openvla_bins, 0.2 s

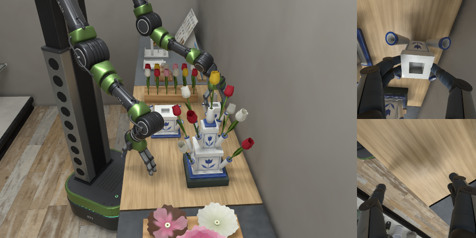R -164 177 1113, -3 81 58, 85 32 -41, 126, tips 0 -75 146, 12 74 147, -12 74 147. L 189 -74 1430, -1 89 45, 99 -4 10, 54, tips 0 36 145, 12 -35 146, -12 -35 146. Base. Camera 873, 2 -82 -57

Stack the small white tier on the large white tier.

128 128 128 128 128 128 255 128 128 128 128 128 128 128 128 128 129 107 131 127 126 128 80 128 128 128 128 128 128 128 128 128 128 128 128
